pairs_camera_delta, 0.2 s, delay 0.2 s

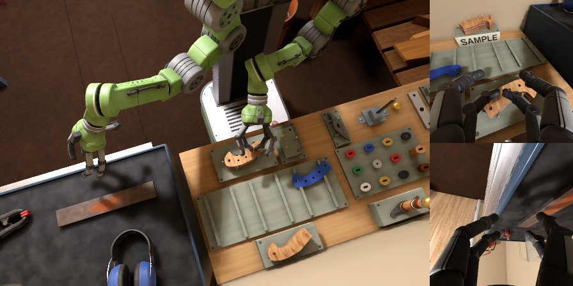R -391 42 945, -48 58 65, 61 76 -23, 65, tips 18 -12 146, 18 69 147, -18 52 147, -18 -9 146. L 126 22 1026, -2 95 32, -100 -2 0, 60, tips 18 38 147, 18 -38 147, -18 -8 144, -18 8 144. Base. Camera 1082, -1 -29 -96

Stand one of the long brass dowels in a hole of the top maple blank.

R: position x=+0 y=+0 z=+0 grip=-1 thumb thumb_x=-1 thumb_y=+0 thumb_z=+0 index index_x=+0 index_y=+0 index_z=+0 middle middle_x=+0 middle_y=+0 middle_z=+0 ring ring_x=+0 ring_y=+0 ring_z=+0 | L: position x=+0 y=+1 z=+5 rotation rx=+0.3 ry=+0.1 rz=-0.1 grip=-1 thumb thumb_x=+0 thumb_y=+0 thumb_z=+0 index index_x=+0 index_y=+0 index_z=+0 middle middle_x=+0 middle_y=+12 middle_z=-6 ring ring_x=+0 ring_y=-12 ring_z=-6 | base forward=+0 left=+0 turn_left=+0.0
